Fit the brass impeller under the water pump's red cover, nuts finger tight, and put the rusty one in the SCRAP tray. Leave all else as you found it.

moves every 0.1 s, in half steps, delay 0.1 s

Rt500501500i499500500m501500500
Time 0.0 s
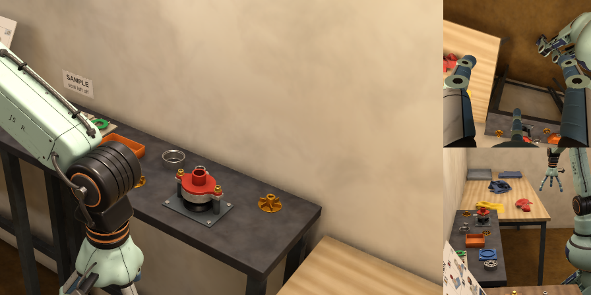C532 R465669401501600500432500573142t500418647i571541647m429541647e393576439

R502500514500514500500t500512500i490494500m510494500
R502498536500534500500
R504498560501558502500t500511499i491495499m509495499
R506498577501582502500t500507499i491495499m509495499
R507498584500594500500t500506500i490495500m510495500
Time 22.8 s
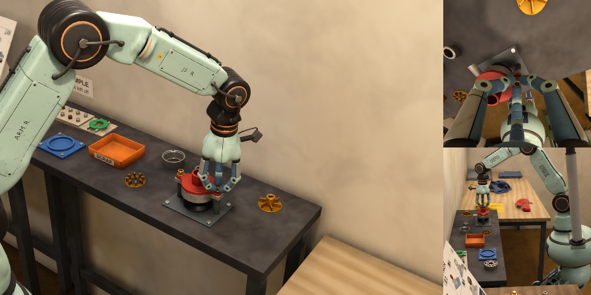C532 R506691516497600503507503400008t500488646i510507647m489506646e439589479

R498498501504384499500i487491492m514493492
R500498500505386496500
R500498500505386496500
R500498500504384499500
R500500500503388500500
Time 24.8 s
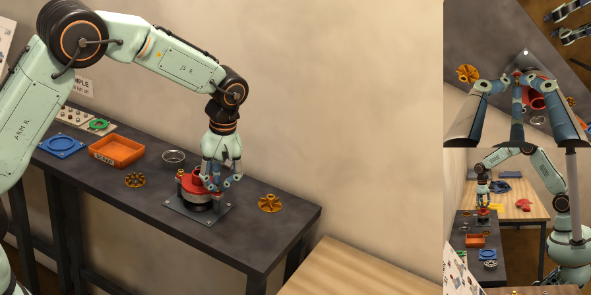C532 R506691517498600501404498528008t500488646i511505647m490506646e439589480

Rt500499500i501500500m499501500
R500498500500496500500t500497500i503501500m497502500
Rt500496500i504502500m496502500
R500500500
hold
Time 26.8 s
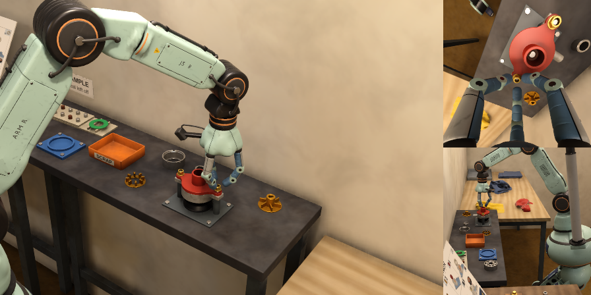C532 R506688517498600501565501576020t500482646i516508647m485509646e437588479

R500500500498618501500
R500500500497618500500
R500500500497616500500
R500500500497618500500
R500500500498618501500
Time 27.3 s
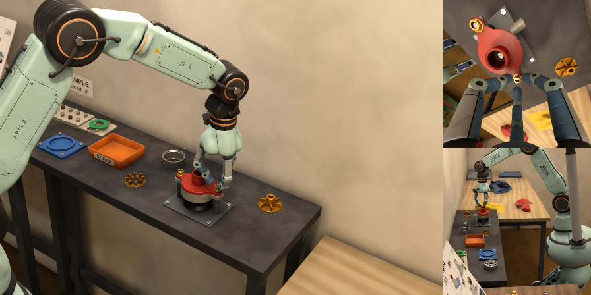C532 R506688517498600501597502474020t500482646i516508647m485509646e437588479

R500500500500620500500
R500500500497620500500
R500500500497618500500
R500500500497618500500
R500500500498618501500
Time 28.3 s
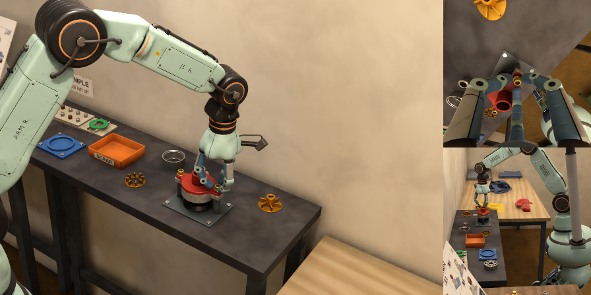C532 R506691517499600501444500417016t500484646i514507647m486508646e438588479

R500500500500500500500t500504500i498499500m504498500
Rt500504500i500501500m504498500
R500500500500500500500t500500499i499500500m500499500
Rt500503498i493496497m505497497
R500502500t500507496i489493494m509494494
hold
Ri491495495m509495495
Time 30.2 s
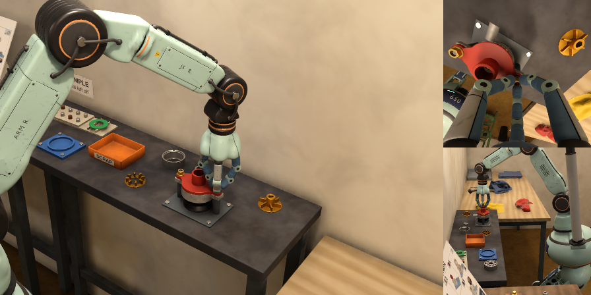C532 R506691516499600501581501442008t500488646i511506646m490506646e438588480

R500498500500386500500
R500500500501386502500
R498500501501386502500
R498498501500386500500
R500498500500386500500
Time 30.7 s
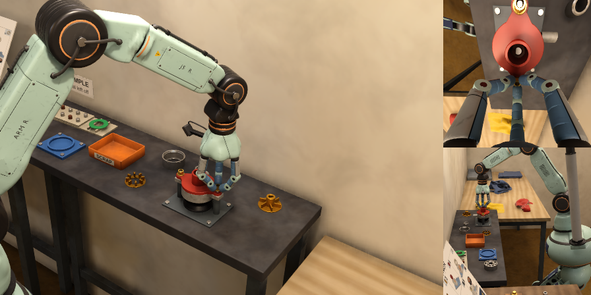C532 R506691516499600500583500555008t500488646i511506646m490506646e438588480

R500500500500386500500
R500500500500384500500
R498498501500386500500
R498500501500386500500
R500500500500386500500
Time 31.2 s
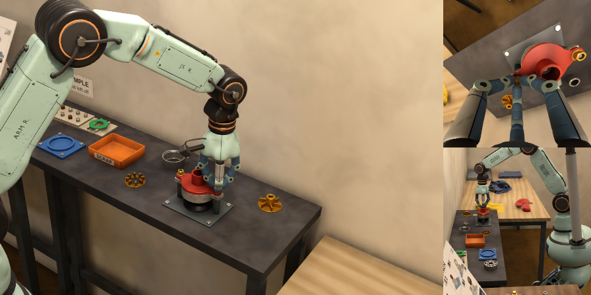C532 R506691516500600500490500599008t500488646i510506646m490506646e438588480

R500498500500384500500
R500498500500384500500
R500500500500386500500
R500500500500392500500t500507497i491493495m509495495
R500498500500434500500t500502499i497498499m503498499
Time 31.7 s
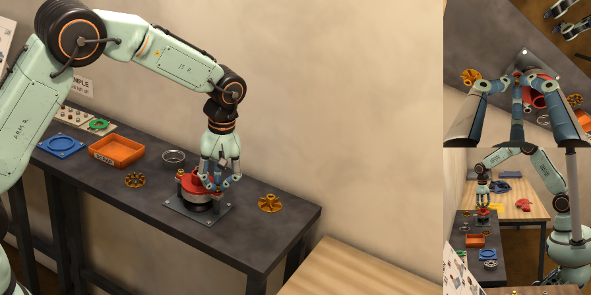C532 R506691516500600500407500537008t500488646i510506646m490506645e438588480

Rt500499500i501501500m499501500
R500500500t500497500i503502500m497502500
hold
Rt500498500
Rt500498500m499501500
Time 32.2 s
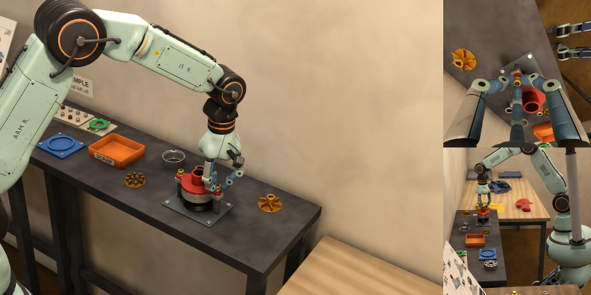C532 R506691516500600500400500509014t500485646i513508646m487508646e438588480

Ri502501500m498501500
R500498500500502500500t500498500
R500488500500516500500m498501501
R500480500500538500500
R500486500500572500500
R500496500500600500500
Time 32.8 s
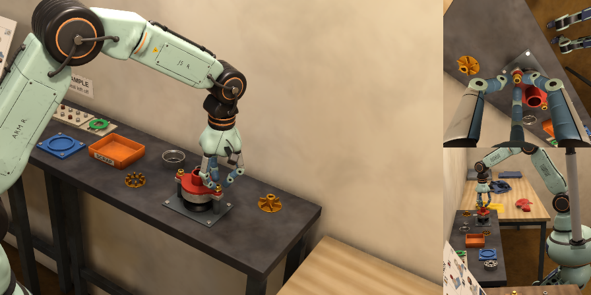C532 R506688516500600500405500530020t500482646i515509646m484509647e437587479

R500500500500612500500
R500500500500616500500
R500500500500618500500
R500500500500620500500
R500500500500618500500
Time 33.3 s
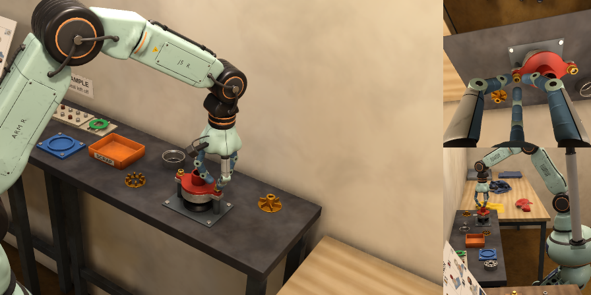C532 R506688516500600500482500598020t500482646i515509646m484509647e437587479

R500500500499616498500
R500500500499618498500
R500500500500618500500
R500500500500618500500
R500500500500618500500
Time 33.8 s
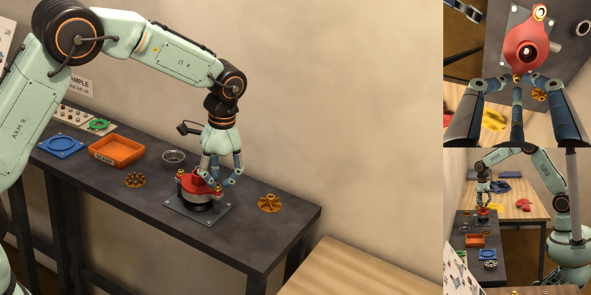C532 R506688516500600500581500559020t500482646i515509646m484509647e437587479

R500500500500616500500
R500500500500618500500
R500500500499620498500
R500500500499618498500
R500500500500616497500
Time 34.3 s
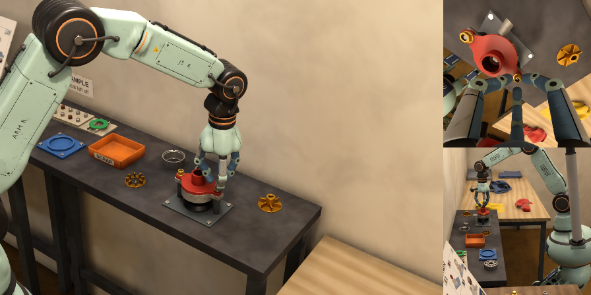C532 R506688516500600500588500452020t500482646i515509646m484509647e437587479

R500500500500616497500
R500500500500618500500
R500500500500618500500
R500500500500618500500
R500502500500612500500
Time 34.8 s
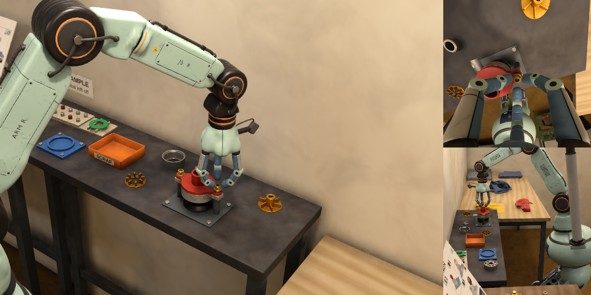C532 R506688517500600500496500400020t500482646i515509646m484509647e437587479

R500512500499584498500
R500520500499552498500t500504501i496498501m505497500
R500514500500524500500
Rt500504500i496498500
R500500500t500506500i495497500m505497500
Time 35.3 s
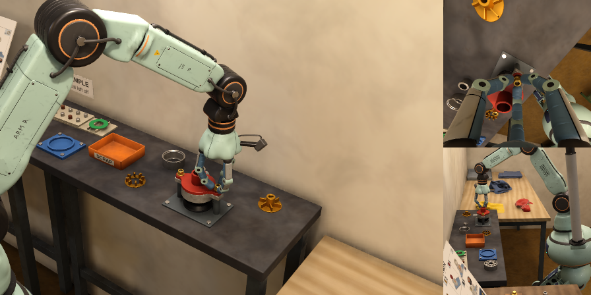C532 R506691516500600500443500418013t500485647i513507647m488507647e438588480

R500500500500500500500t500506500i495497500m501499500
Rt500502499i497498498m503498498
Rt500505496i492495494m508495494
Rt500509494i487492491m513492492
Rt500507496i490494494m510494494
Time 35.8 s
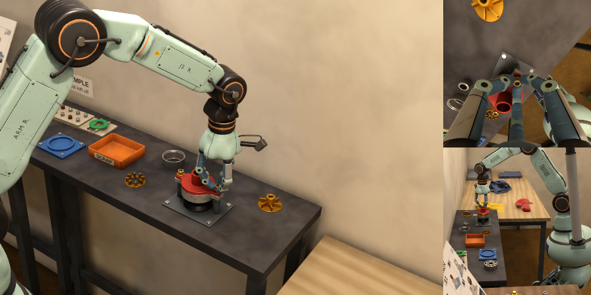C532 R506691516500600500443500418009t500487647i511507647m489506647e438588480

Rm510495495
Rt500507496i490494494
hold
Rt500508496i489494494m511494494
R500500500500492500500
R500498500500452500500
R500498500500412500500i489493493m512494493
R500498500500392500500t500509496i488492493m513494493
R500498500501388502500t500510495i487491492m514493492
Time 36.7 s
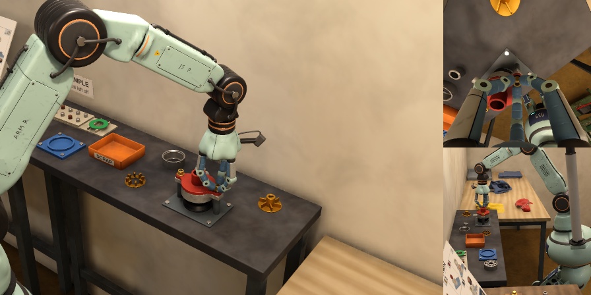C532 R506691516500600500474500403008t500488646i510507646m489506646e438588480

R500498500501390502500i487492492
R500498500500390500500
R500498500500390500500
R500500500501388502500
R500500500501388502500
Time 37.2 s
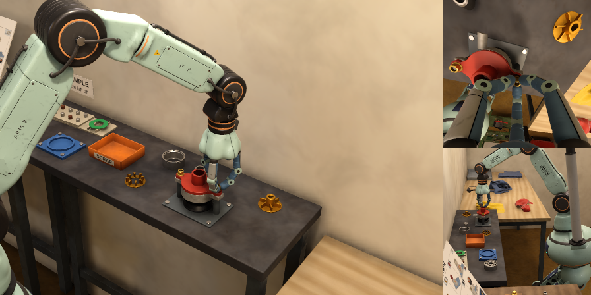C532 R506691516500600500572500430008t500488646i510506646m490506646e438588480

R500498500500388500500
R500498500500390500500
R500498500500390500500
R500498500501390502500
R500498500500390503500
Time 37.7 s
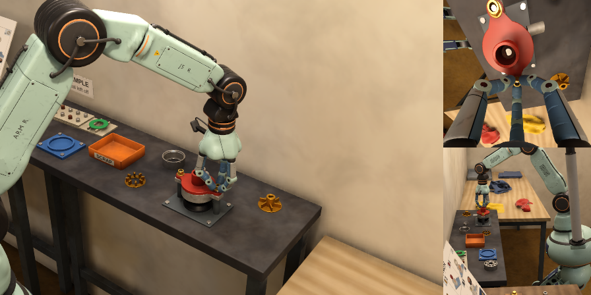C532 R506691516500600500596500529008t500488646i510506646m490506646e438588480

R500496500500390500500
R498496501500388500500
R500496500500388500500
R500496500500388500500
R500496500500390500500
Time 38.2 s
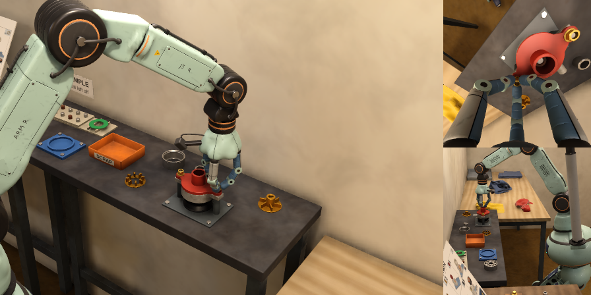C532 R506690516500600500522500598008t500488646i510506646m490506646e438588480

R500498500500390500500
R500498500500388500500
R500496500500388500500
R500498500500388500500
R500500500498396501500
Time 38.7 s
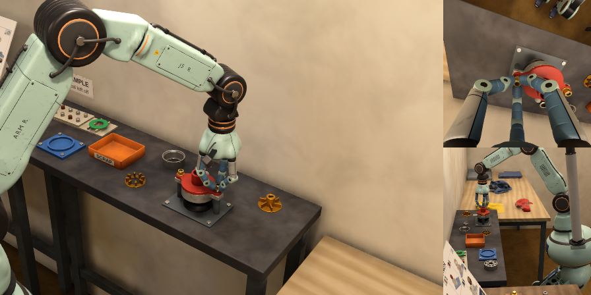C532 R506690516500600500426500567008t500488646i511506646m490506646e437588480

R500498500498434501500
R498496501
R497494500
R499492498
R500494500
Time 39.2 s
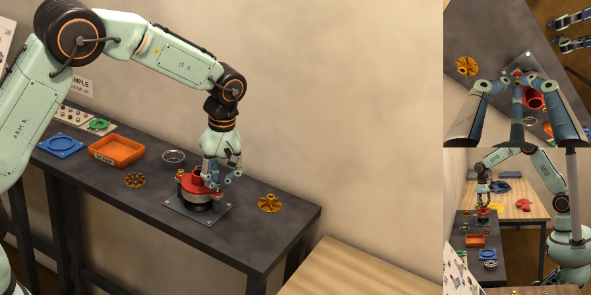C532 R506689517500600499403500523008t500488646i511506646m490506646e437588480

hold
hold
hold
R501486486500534500500
R499472472500570500500
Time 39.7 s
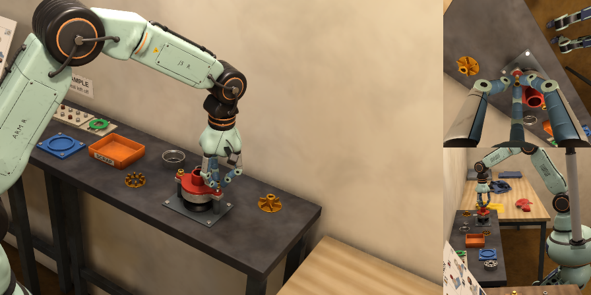C532 R506688516500600499404500527008t500488646i511506646m490506646e437588479

R497480457500592500500
R498498452500600500500
R499514453500604500500
R499522459499606498500
R498528464499604498500
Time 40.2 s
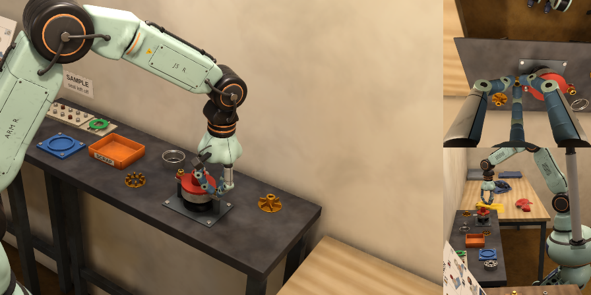C532 R505687504500600500463500593008t500488646i511506646m490506646e434584475

R498534470500604500500
R499540474500604500500
R499544480498604501500
R500548484498604501500
R501554489499602498500
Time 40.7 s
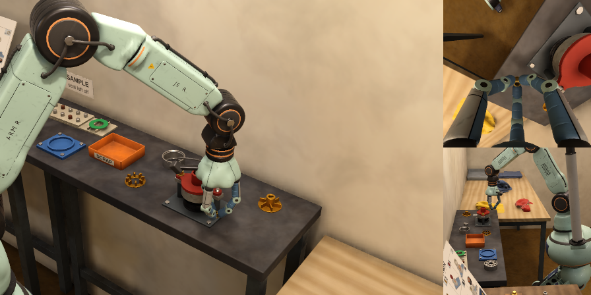C532 R505696498499600500549500587008t500488646i511506646m490506646e437585473

R499554493499586498500
R497550497500562500500
R500534500502534499500
R500518500
R500508500500502500500
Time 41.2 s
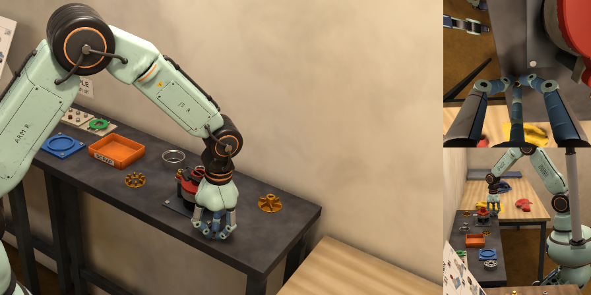C532 R505710496500600500593500536008t500488646i511506646m490506646e443590475

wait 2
R500502500
R500500500t500508496i490495495m510495495
Rt500503499i496498499m503498499
Rt500499500i501500500m499500500
Rt500497500i503502500m497501500
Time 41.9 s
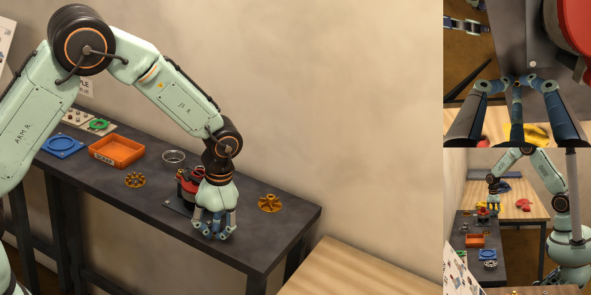C532 R505710496500600500593500536008t500488646i511506646m490506646e443590475

Rt500496499i504502499m497502499
Ri503502500
hold
hold
hold
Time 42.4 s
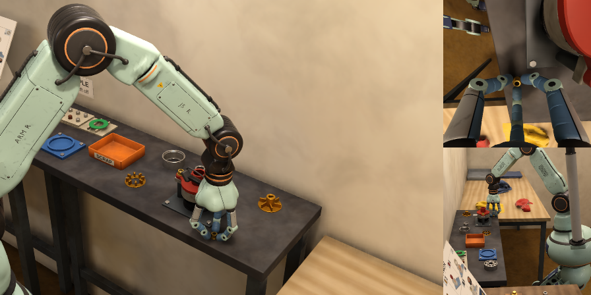C532 R505710496500600500593500536017t500483646i514508646m486508646e443590475

hold
R500478500500510500500
R498452501500526500500i501501500
R495432507499556498500t500500501m499501501
R492422515499584498500t500499501
R487426525500596500500m498501501
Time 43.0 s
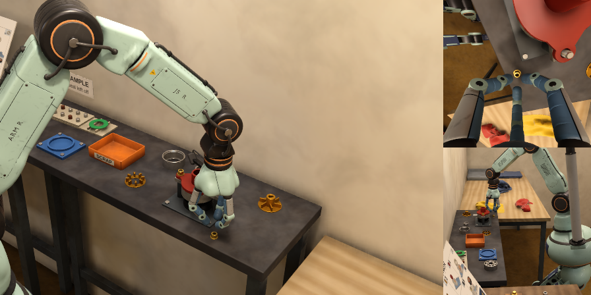C532 R504698497500600500600500505018t500483646i515508646m486508646e438586474

R482436531500598500500
R476448539500598500500
R471458546500600500500
R470470550500602500500
R468476555500602500500
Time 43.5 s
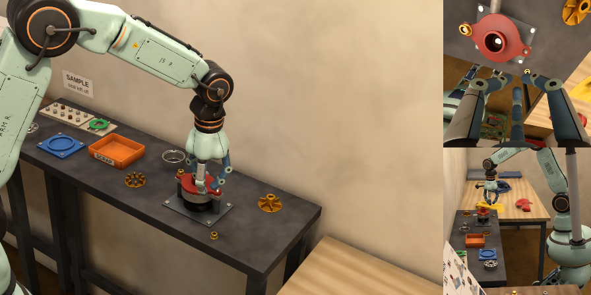C532 R498683508500600500563500423019t500482647i515509646m484509647e429581473

R466484559500600500500
R463492561500600500500
R462500565500600500500
R462504565500594500500
R466508556502576499500
